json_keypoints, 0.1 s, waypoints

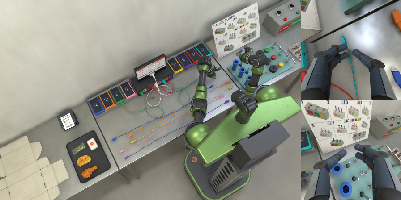R 525 -473 999, 68 -51 -52, -43 -86 27, 20, tips 0 -19 145, 12 17 146, -12 18 146. L 570 -279 794, 17 -54 -82, -86 32 -39, 10, tips 0 12 146, 12 -17 146, -12 -13 147. Base. Camera -233 523 2608, 42 -13 -90, -47 -88 -10
{"right": {"points": [442.6, -411.8, 1062.2, 533.1, -455.6, 993.8, 516.0, -489.8, 1004.6], "thumb": [0.0, -19.4, 145.5], "index": [11.5, 17.4, 146.3], "middle": [-11.5, 17.5, 146.3]}, "left": {"points": [550.0, -214.4, 892.5, 557.0, -274.5, 787.7, 583.3, -284.3, 799.5], "thumb": [0.0, 12.4, 145.7], "index": [11.5, -17.2, 146.4], "middle": [-11.5, -12.9, 146.6]}, "base": [0.0, 0.0, 0.000]}

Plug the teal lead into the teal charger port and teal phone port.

{"right": {"points": [442.4, -412.6, 1061.8, 533.1, -456.2, 993.5, 516.2, -490.2, 1004.3], "thumb": [0.0, -20.2, 145.6], "index": [11.5, 16.8, 146.3], "middle": [-11.5, 17.4, 146.3]}, "left": {"points": [550.0, -214.4, 892.1, 557.9, -274.9, 787.8, 582.4, -284.0, 798.8], "thumb": [0.0, 10.8, 145.6], "index": [11.5, -17.5, 146.5], "middle": [-11.5, -11.4, 146.5]}, "base": [0.0, 0.8, 0.000]}
